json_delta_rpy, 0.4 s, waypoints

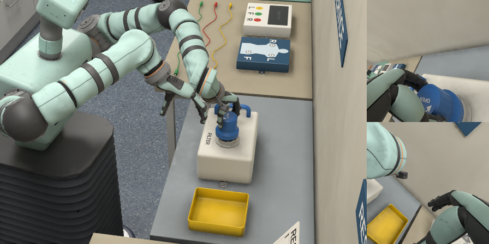R 540 -164 335, 0 0 -100, 100 9 0, 81, tips 13 -10 103, 18 89 104, 3 90 105. L 596 57 174, 0 0 -100, -40 -92 0, 47, tips 12 -9 104, 18 -69 105, 4 -69 105. Base. Camera 896 -1145 1091, -27 75 -60, 95 33 -2

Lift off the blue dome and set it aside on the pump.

{"right": {"position": {"x": -0.5, "y": -0.2, "z": 0.2}, "rotation": {"roll": -0.1, "pitch": 0.0, "yaw": 0.0}}, "left": {"position": {"x": -3.9, "y": 19.7, "z": 53.6}, "rotation": {"roll": 0.1, "pitch": 0.1, "yaw": -11.7}, "grip": 0.39, "thumb": {"thumb_x": 1.9, "thumb_y": -26.9, "thumb_z": -6.0}, "index": {"index_x": -0.9, "index_y": 17.5, "index_z": -3.0}, "middle": {"middle_x": 0.7, "middle_y": 9.5, "middle_z": -2.0}}, "base": {"forward": -0.1, "left": 0.0, "turn_left": 0.0}}
